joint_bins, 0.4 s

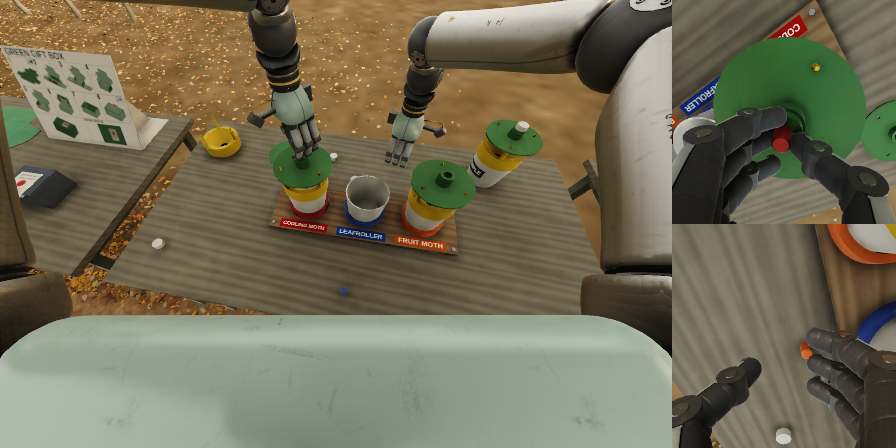R joints 109 18 -129 69 -65 28 -14, 653 -196 127, 0 0 -100, -91 41 0, 37, tips 0 -28 145, 23 26 146, 0 27 147, -23 26 146. L joints 122 17 -120 89 -69 36 22, 554 87 240, -8 -6 -99, 74 67 -10, 11, tips 0 13 145, 23 -7 144, 0 -15 148, -23 -8 145. Torso joints 697. Base. Head 0 60. Camera 123 0 626, 50 0 -87, 0 -100 0

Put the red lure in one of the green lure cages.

128 128 128 128 128 128 128 73 128 128 128 128 128 128 128 128 128 128 128 128 128 128 128 128 128 128 128 28 128 133 129 128 127 128 128 122 130 128 127 128 128 128 128 128 128 128
